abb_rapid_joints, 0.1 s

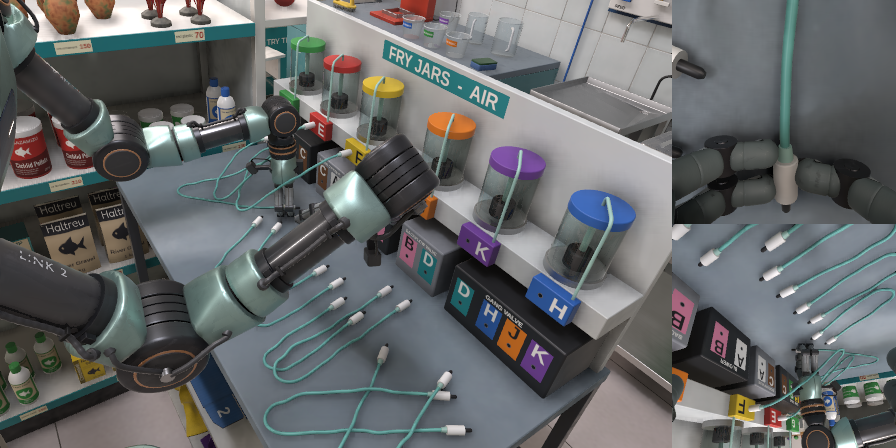R joints 32 -7 96 38 -113 -149, 556 -42 1070, 9 66 -75, -99 14 0, 126, tips 0 -75 146, 12 74 147, -12 74 147. L joints 24 12 76 14 -96 -114, 561 315 849, 7 -5 -100, 36 93 -2, 9, tips 0 15 129, 12 -11 129, -12 -11 130. Torso joints 779. Base. Camera 295 -604 1516, 32 74 -59, 94 -34 7
T_ROB_R: MoveAbsJ [32.2,-7.4,95.8,38.2,-113.2,-148.6], vmax, fine, tool0;
T_ROB_R: g_MoveTo 126.1;
T_ROB_R: Set_thumb [0.0,-74.9,145.6];
T_ROB_R: Set_index [11.5,73.7,146.7];
T_ROB_R: Set_middle [-11.5,73.7,146.7];
T_ROB_L: MoveAbsJ [24.4,11.8,75.8,13.8,-96.3,-113.7], vmax, fine, tool0;
T_ROB_L: g_MoveTo 8.7;
T_ROB_L: Set_thumb [0.0,14.5,128.6];
T_ROB_L: Set_index [11.5,-11.2,129.4];
T_ROB_L: Set_middle [-11.5,-11.4,130.0];
Set_torso [779.4];
Set_base [0.0,0.0,0.0];

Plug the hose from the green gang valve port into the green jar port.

T_ROB_R: MoveAbsJ [32.2,-7.4,95.9,38.2,-113.3,-148.5], vmax, fine, tool0;
T_ROB_R: Set_index [11.5,73.6,146.7];
T_ROB_R: Set_middle [-11.5,73.6,146.7];
T_ROB_L: MoveAbsJ [24.2,12.1,77.1,14.0,-97.0,-113.2], vmax, fine, tool0;
T_ROB_L: g_MoveTo 0.0;
T_ROB_L: Set_thumb [0.0,-1.8,118.1];
T_ROB_L: Set_index [11.5,0.5,122.8];
T_ROB_L: Set_middle [-11.5,2.7,122.3];
Set_base [0.2,0.0,0.0];
